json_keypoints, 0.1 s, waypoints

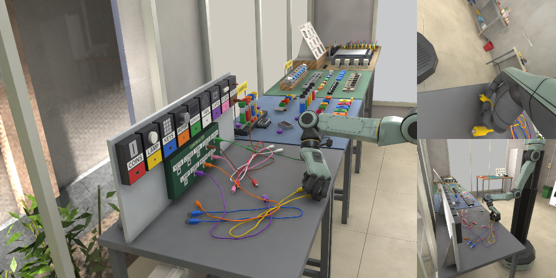R 446 -246 855, 34 -3 -94, 8 100 0, 0, tips 22 43 128, 25 69 130, 8 53 77, -13 50 69. Base. Camera 1082 766 1550, -26 -89 -36, -95 31 -8
{"arm": {"points": [405.7, -242.6, 967.6, 445.3, -255.6, 854.6, 446.8, -235.7, 854.6], "thumb": [22.0, 43.2, 127.5], "index": [24.9, 69.0, 130.4], "middle": [8.4, 52.5, 77.2], "ring": [-13.4, 49.6, 69.3]}, "base": [0.0, 0.0, 0.000]}

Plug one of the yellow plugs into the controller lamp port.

{"arm": {"points": [407.9, -241.2, 985.4, 447.6, -254.4, 872.5, 449.2, -234.1, 872.5], "thumb": [24.0, 56.2, 121.5], "index": [26.9, 55.0, 122.3], "middle": [8.4, 53.2, 75.7], "ring": [-13.4, 50.2, 67.8]}, "base": [-0.7, 0.0, 0.000]}
